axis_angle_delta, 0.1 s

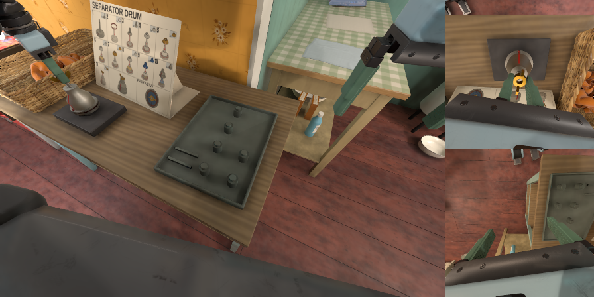R 431 -170 280, 0 0 -100, 0 100 0, 110. L 560 595 157, 0 1 -100, 46 89 1, 25. Base. Camera 205 16 440, 57 13 -81, 22 -98 0

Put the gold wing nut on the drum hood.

left position: 0.0 -0.1 -0.1; gripper: 1.5
base: 0.0 0.0 0.0
